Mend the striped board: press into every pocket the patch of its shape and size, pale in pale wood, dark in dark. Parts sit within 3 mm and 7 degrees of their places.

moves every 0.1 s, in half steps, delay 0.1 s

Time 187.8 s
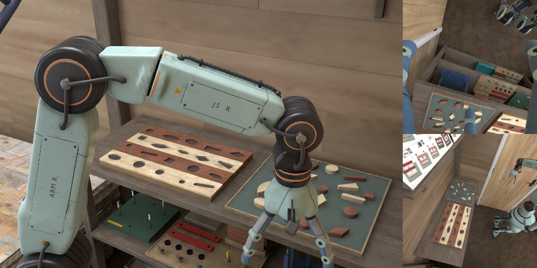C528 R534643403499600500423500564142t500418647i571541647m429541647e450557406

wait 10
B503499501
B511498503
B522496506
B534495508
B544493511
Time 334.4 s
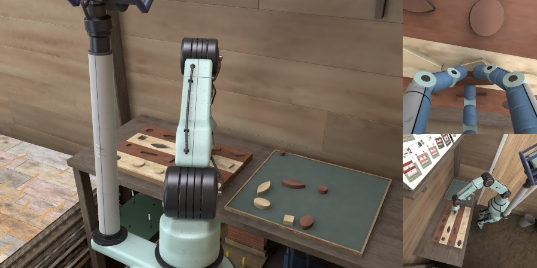C528 R491708603503600502438500578016t500487646i512507646m482510647e491595531

R389500528499504502500
R391500529
R391500527502502501500
R391500527502502501500
R389500528
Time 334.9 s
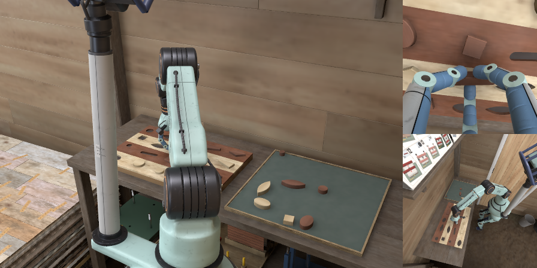C528 R461708610503600502440500580016t500487646i512507646m482510647e476603536

R402502526499504502500
R429502518
R458500510
R482498506502500501500
hold
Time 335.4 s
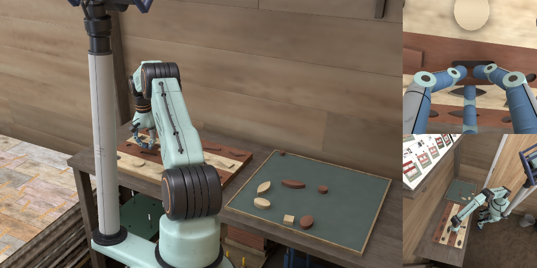C528 R442708615503600502441500581016t500487646i512507646m482510647e467612538

R502500501
hold
R501506498500502500500
R499518498
R499526498500502500500
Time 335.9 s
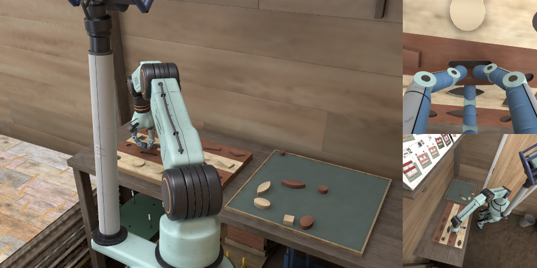C528 R442709615503600502442500582016t500487646i512507646m482510647e467613538

R501526498
R502522501
R500516500
R500512500
R500508500
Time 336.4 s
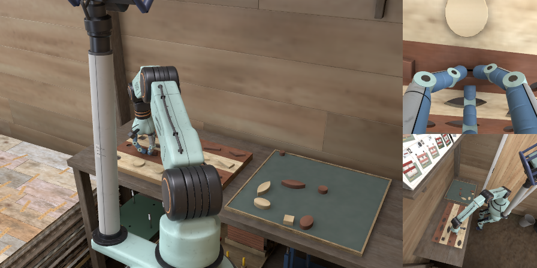C528 R442714615503600502443500582016t500487646i512507646m482510647e466615539

hold
R500502500
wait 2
Rt500501500i499501500m503498499
Rt500499500i500499500m501500500
Rt500498500i502501500m498501500
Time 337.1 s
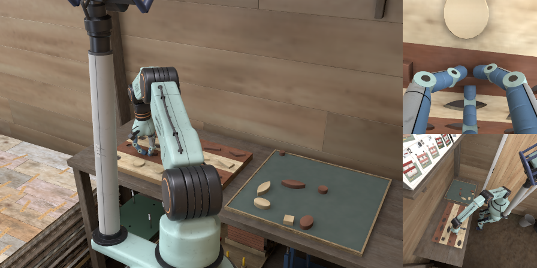C528 R442715615503600502443500582016t500487646i512507646m482510647e466616539

Rt500496500i504503500m496502500
Rt500490500i508506500m493504499
Rt500489500m493504499
Rt500490500m497501500
Rt500493500i502501501m502499500
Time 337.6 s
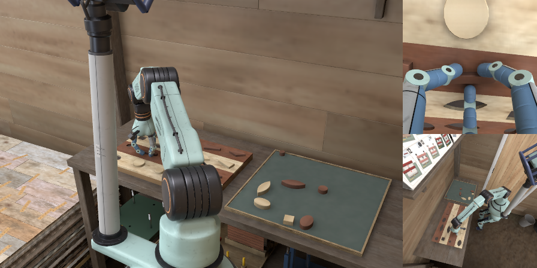C528 R442715615503600502443500582034t500476646i520511646m476514647e466616539

R500496500t500498500m501499500
R500486500t500504499i496498499m504498498
R499482498t500506499
R496484493
R493492488t500499500i501501500m500500501
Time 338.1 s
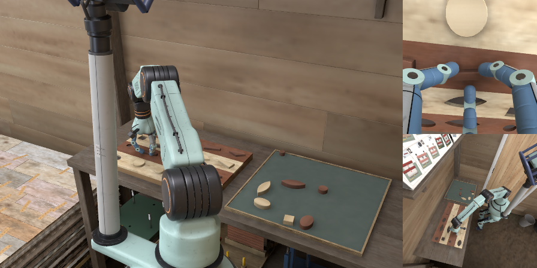C528 R442713614503600502443500582029t500477645i517510645m479512645e467613538

R489498480t500499500i499500500m502499500
R490504483t500499501i504502501m500500501
R494510490
R499512498
R500510500
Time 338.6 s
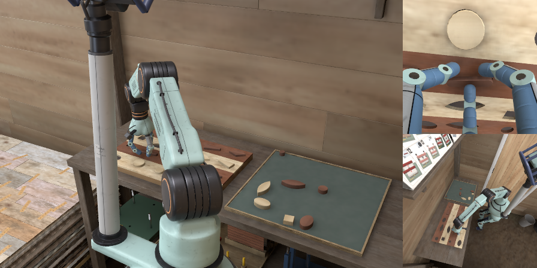C528 R440713611503600502443500582032t500476646i520512646m479512646e466611537

R500506500
Rm499501501
R499506498m498501501
hold
Rm498502502
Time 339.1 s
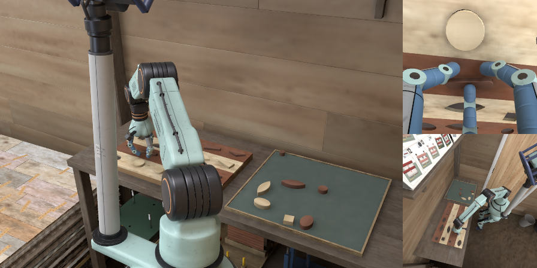C528 R439714611503600503443499582032t500476646i521512646m480512646e466611537

hold
hold
Rm498502502
hold
Rm497502502
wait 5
Rm496503502
hold
hold
hold
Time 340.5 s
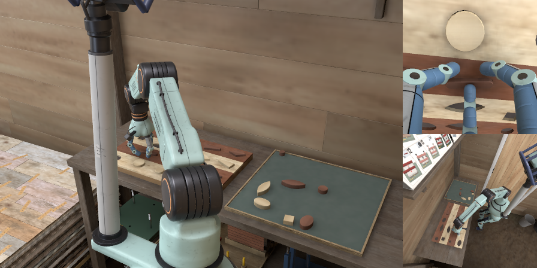C528 R439713611503600503443499582032t500476646i521512646m479512646e466611537

hold
hold
hold
hold
hold
Rm496503502
Rm496503503
hold
Rm495503503
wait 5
Rm495504502
hold
hold
R506492500498502499500t500501500i499499500m498502501
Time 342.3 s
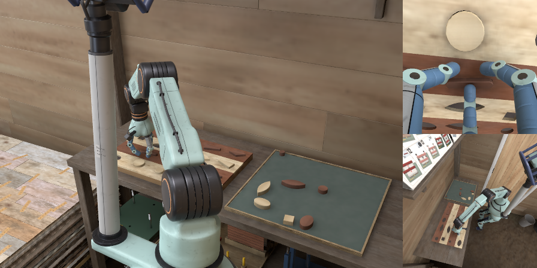C528 R439713611503600503443499582032t500476646i521512646m479512647e466611537

R515478500498504499500t500503499i497498499m504498499
R537472502499510502500i496498499m507495497
R562476502499514502500
R584484502500514500500t500500501i499500500m501499499
R598490503500516500500t500499501i502501501m497502501
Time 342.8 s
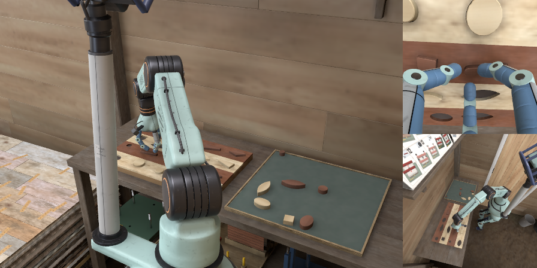C528 R452708611503600503451499587024t500479646i517510645m484509645e473605536

R605496503500516500500
R605500503500516500500m498501501
R605500503500516500500
R607500504500516500500
R605500503502516501500
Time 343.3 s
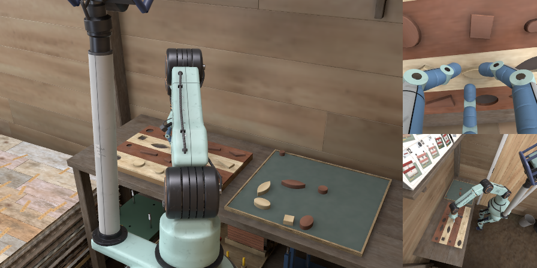C528 R481707612502600502464499593029t500478646i519511646m481511646e488601535

R605500503502516499500
R607500502501516498500
R605500503500516500500
R605500503500516500500
R605500503500516500500
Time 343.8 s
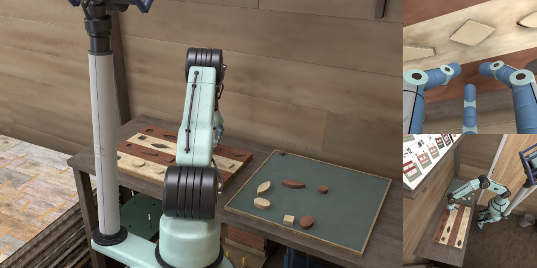C528 R510707613502600503479498598029t500478646i519511646m481511646e502602535

R605500503501514498500
R605502501501514498500
R605500503502516501500
R603500503502516501500
R605500503500516500500
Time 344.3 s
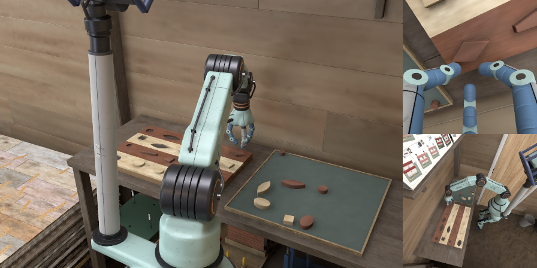C528 R538707613502600503493497600029t500478646i519511646m481511646e515609535

R607500504501516498500
R607502504502516499500
R603502503502516501500
R586512502500516500500
R568524502500514500500
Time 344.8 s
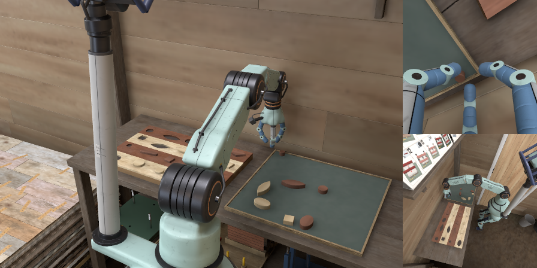C528 R565708614502600503509497600029t500478646i519511646m481511646e528624536

R543530501502510499500
R524532502502508499500
R510532503
R502532501
R500524500
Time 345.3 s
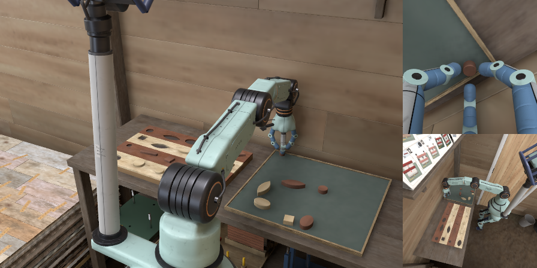C528 R572717614503600504515496599029t500478646i519511646m481511646e532635536

R500518500
hold
R500504500
hold
hold
Rt500504500i495497500m505497500
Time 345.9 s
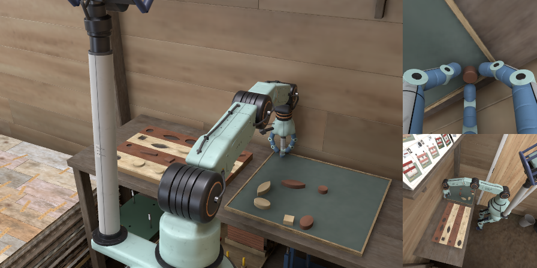C528 R572719614503600504515496599029t500478646i519511646m481511646e532636536

Ri492495500m508495500
Rt500505500i496498500m504498500
Rt500504500i496498500m504498500
Rt500501500i497499499m503499499
Rt500502498i495497497m505497497
R500498500
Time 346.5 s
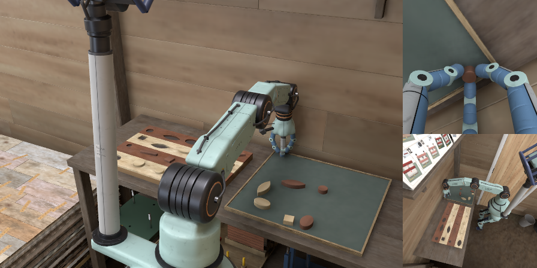C528 R572719614503600504515496599018t500482647i514508647m486509647e532636536

R500484500i496498498
R498466499m503498499
R485458496
R467458491
R445464488
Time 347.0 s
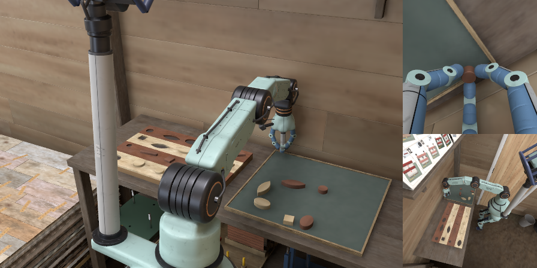C528 R570712614503600504515496599018t500482646i514508646m486508646e530625535

R426476482
R413488479498502499500
R403496476
R401500476
R399500475499500502500
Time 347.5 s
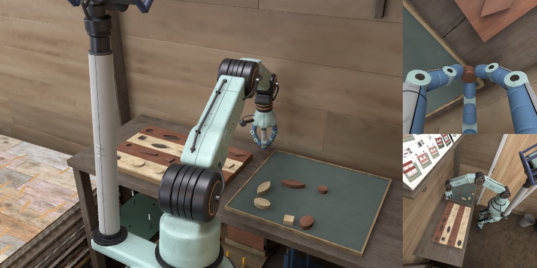C528 R548708608504600504515496599018t500482646i514508646m486508647e518605532

R400498473499502502500
R401498476
R399500475
R399502475
R399500475
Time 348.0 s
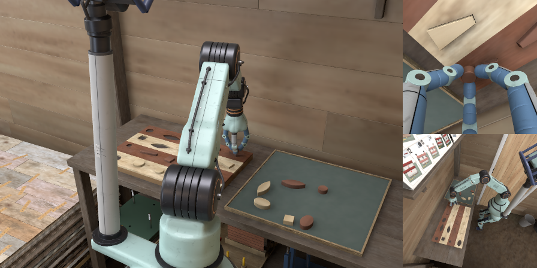C528 R520708602504600504516496599018t500482646i514508646m486508647e505594529

R401498476499502502500
R401500476
R403500476m505498498
R401500476
R405500477
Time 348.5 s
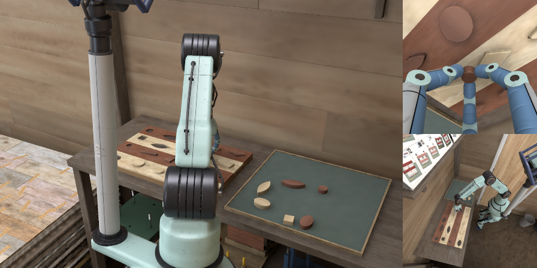C528 R493707595503600504517496598018t500482646i514508646m486508646e493588526

R423502479500502500500
R446500486
R473500493
hold
hold
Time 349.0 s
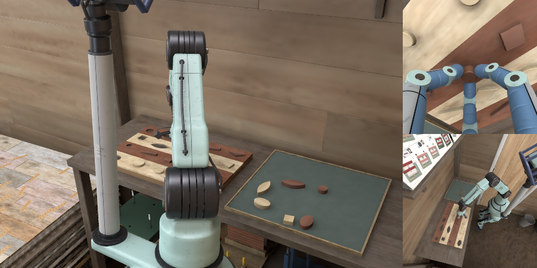C528 R478708591504600504518495598018t500482646i514508646m486508646e487586525

hold
B500501500
B500504500
B500509500
B500514500
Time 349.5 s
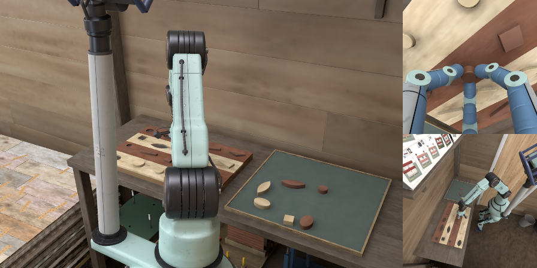C528 R477707592503600504518495598018t500482646i514508646m486508646e485586526

B500518500
B500521501
B500525501
B500529500
B500532500
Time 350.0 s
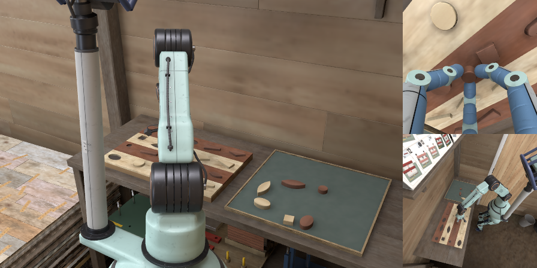C528 R466708598503600504518495598018t500482646i514508646m486508646e475586532

B500534501
B500535501
B500537500
B499537500
B499538501
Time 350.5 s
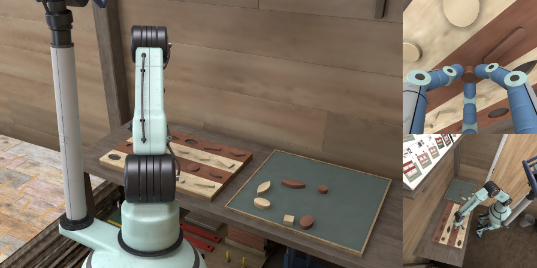C528 R449708609503600504518495598018t500482646i514508646m486508646e458586542

B500538501
B500536501
B500535500
B500533500
B500529501
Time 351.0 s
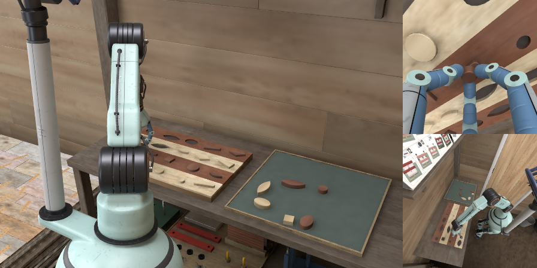C528 R432708619504600504517495598018t500482646i514508646m486508646e442586553

B500527501
B500524500
B500520500
B500516500
Rt500502500i497497499m504497498 B500511500
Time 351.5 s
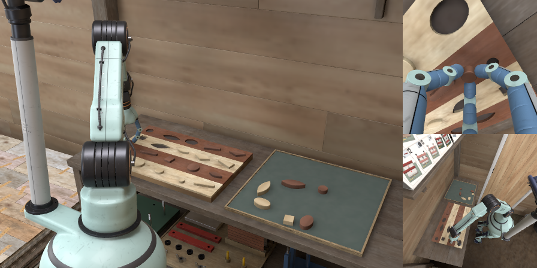C528 R422708625504600504517495598018t500482646i514508646m486508646e431586559

B500506500
hold
hold
R502500517
R503500536
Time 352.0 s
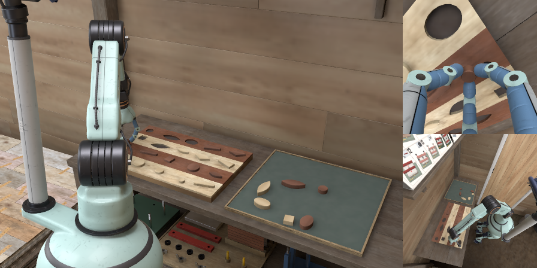C528 R421707627503600504517495598018t500481647i515507647m486507646e430587560

R502500538
R501500529
R500500515
R501500504i496499498m503497498
hold
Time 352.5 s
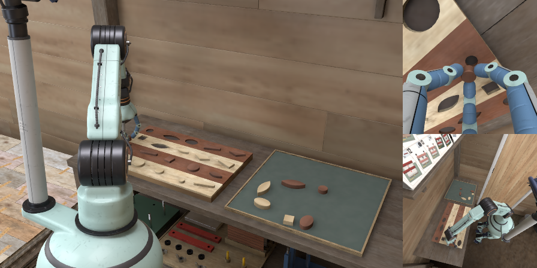C528 R421708633503600504517496598018t500481647i514507647m486507646e430591563

hold
R497512505
R495526509500502500500
R496530507
R499524502
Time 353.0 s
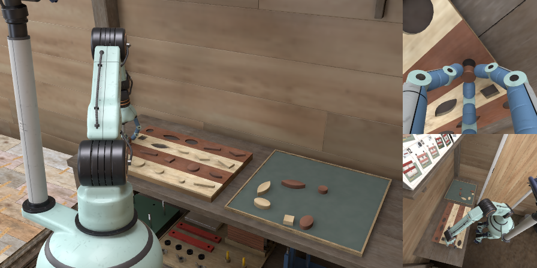C528 R420712635504600504518496598018t500481647i514507646m486507646e429594566

R500516500
R500514500
R500510500
R500506500
Ri497499499m503499499
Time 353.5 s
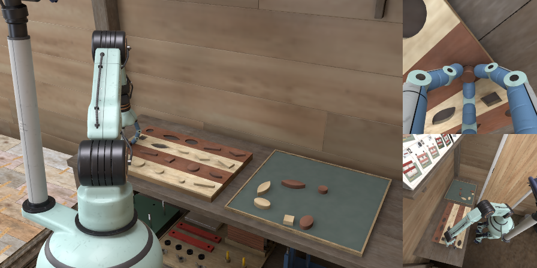C528 R420715635503600504518496598018t500481647i514507646m486507646e429596567

hold
hold
Rt500502499i499499499m502499499
Rt500499500i499500500m500499500
Rt500498500i502501500m498501500
Rt500496500i504502500m496502500
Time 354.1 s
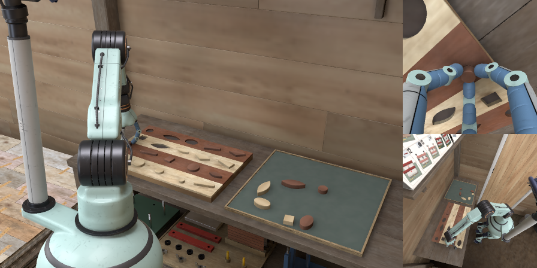C528 R420715635503600504518496598019t500480647i514507646m485507646e429596567

R500502500t500496500
hold
Ri501501500
Rt500497501
R500496500
R500488500t500497501
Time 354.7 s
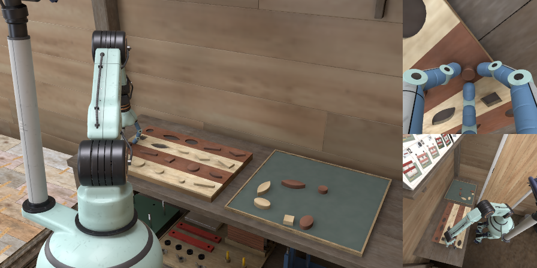C528 R420715635503600504518496598026t500477646i518509646m482509646e429596567

R496482499t500500501i501501500m499501500
R491484495t500502500
R482490491i501501500m499502500
R474498489
R476504489
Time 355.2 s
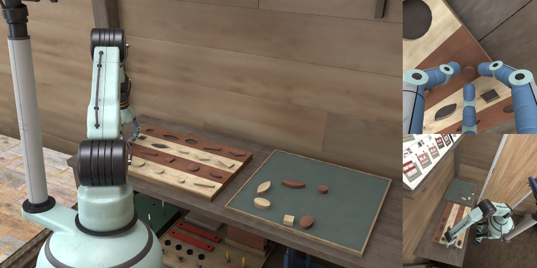C528 R418712633504600504518495598028t500477647i519510646m481510646e427593565

R487512494
R496512499i500501500
R500510500
hold
R498506499m499501501
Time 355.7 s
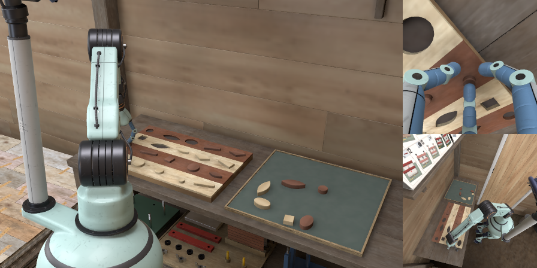C528 R415714632504600504518495598028t500477647i519511646m481510645e426594565

hold
hold
Rm499502502
R503498497t500488500i511506500m488509502
R506484493499498502500m485510501
R521472485499496502500m484510500
